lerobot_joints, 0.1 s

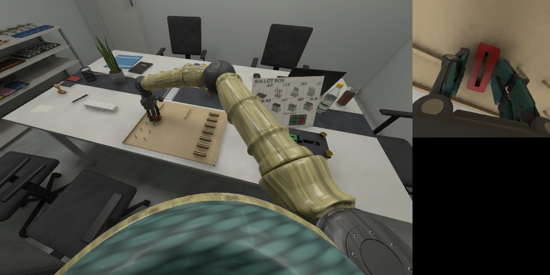R joints 94 0 60 55 -68 -69 -21, 912 122 34, 0 -1 -100, -94 34 0, 48. Torso joints 614. Base. Head -15 51. Camera 124 -20 707, 61 -16 -78, -26 -97 0
{"j1.pos": 94.0, "j2.pos": 0.4, "j3.pos": 59.7, "j4.pos": 54.6, "j5.pos": -68.1, "j6.pos": -68.7, "j7.pos": -21.2, "grip.pos": 43, "t1.pos": 614.4, "forward.pos": 0.0, "left.pos": 0.0, "turn_left.pos": 0.0, "pan.pos": -14.9, "tilt.pos": 51.0}

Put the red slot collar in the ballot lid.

{"j1.pos": 94.0, "j2.pos": 0.4, "j3.pos": 59.6, "j4.pos": 54.7, "j5.pos": -68.0, "j6.pos": -68.6, "j7.pos": -21.0, "grip.pos": 43, "t1.pos": 614.5, "forward.pos": 0.0, "left.pos": 0.0, "turn_left.pos": 0.0, "pan.pos": -14.8, "tilt.pos": 51.0}
